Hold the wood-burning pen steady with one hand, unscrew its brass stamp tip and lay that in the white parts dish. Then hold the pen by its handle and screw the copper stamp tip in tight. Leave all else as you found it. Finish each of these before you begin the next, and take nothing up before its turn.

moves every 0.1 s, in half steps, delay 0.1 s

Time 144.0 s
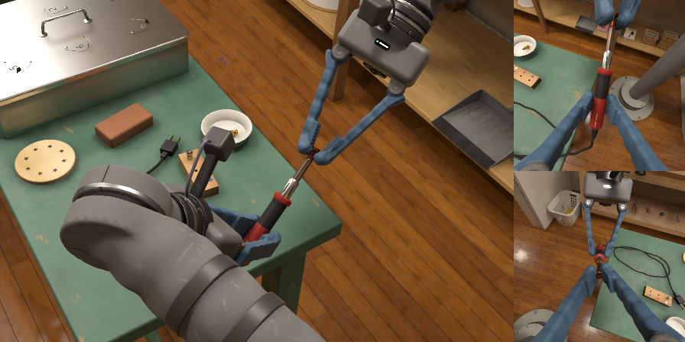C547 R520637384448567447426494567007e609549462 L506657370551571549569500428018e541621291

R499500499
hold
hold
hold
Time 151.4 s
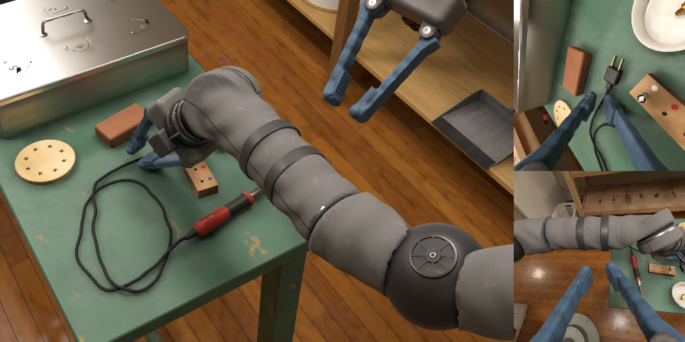C547 R529625393448567448431502572023e622542470 L461680427450577540560564452012e545625335

L516446485
L521426484
L521418484
L519422486
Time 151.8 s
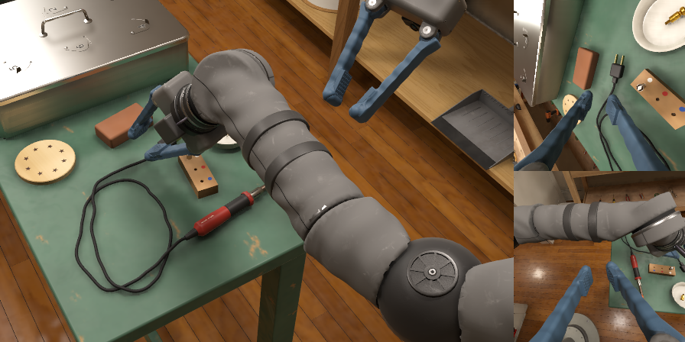C547 R529625393448567448431502572023e622542471 L464671425449577540560564452024e542623329

L513440488
L507464493
hold
L501496501
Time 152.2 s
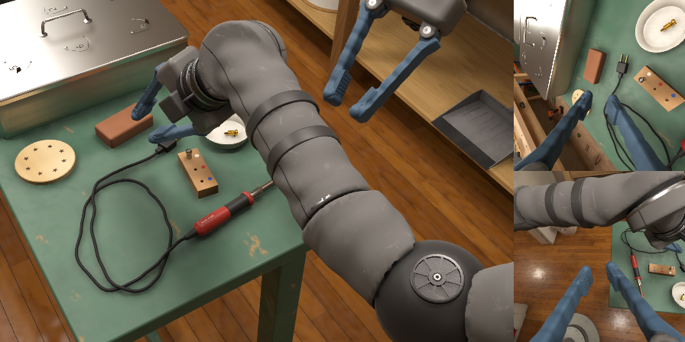C547 R529625393448567448431502572023e622542471 L467661423450577540560564452024e540617324

hold
hold
L500500500
hold
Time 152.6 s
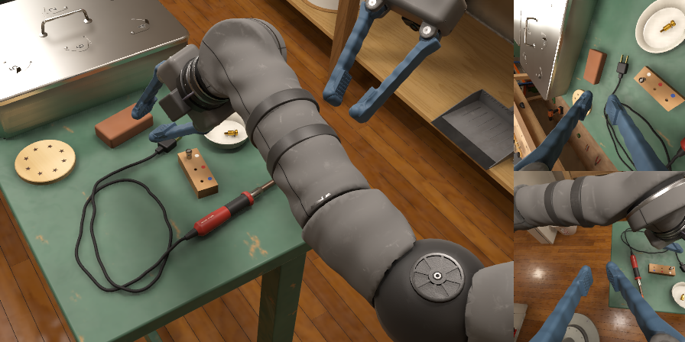C547 R529625393448567448431502572023e622542470 L467660423450577540560564452024e540617324

hold
hold
hold
hold
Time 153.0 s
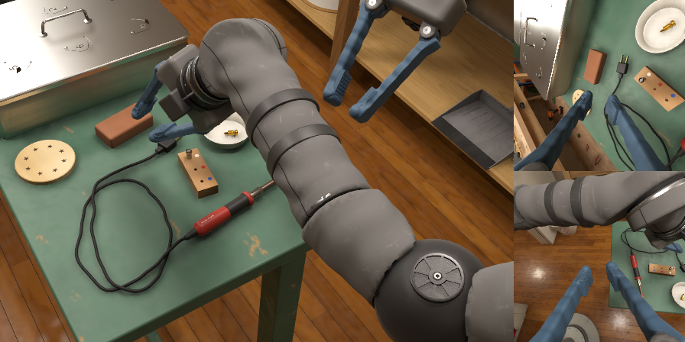C547 R529625393448567448431502572023e622542470 L467660423450577540560564452024e540617324

done
